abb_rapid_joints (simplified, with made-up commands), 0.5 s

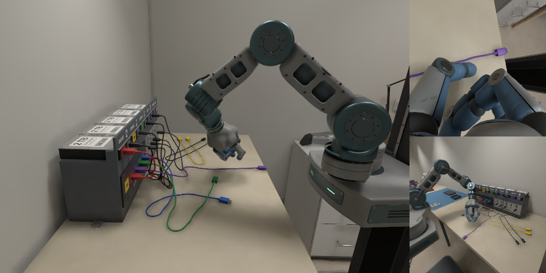R joints -47 68 44 97 55 50 174, 384 -174 74, -52 -37 -77, -57 82 0, 12, tips 0 -16 158, -23 0 95, 0 16 157, 16 0 125. Torso joints 573. Base. Camera 574 665 434, -9 -94 -33, -100 8 3
MoveAbsJ [-47.4,68.4,43.9,96.9,55.3,49.6,173.7], v10, fine, tool0;
g_MoveTo 12.4;
Set_thumb [0.0,-15.7,157.7];
Set_index [-22.7,0.0,95.5];
Set_middle [0.0,15.7,157.3];
Set_ring [16.3,0.0,125.2];
Set_torso [573.1];
Set_base [0.0,0.0,0.0];

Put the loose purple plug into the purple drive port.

MoveAbsJ [-44.7,74.9,53.2,82.1,63.4,60.2,173.7], v150, fine, tool0;
g_MoveTo 12.6;
Set_thumb [0.0,-15.6,157.7];
Set_index [-23.6,0.0,98.1];
Set_middle [0.0,15.0,157.2];
Set_ring [20.2,0.0,121.0];
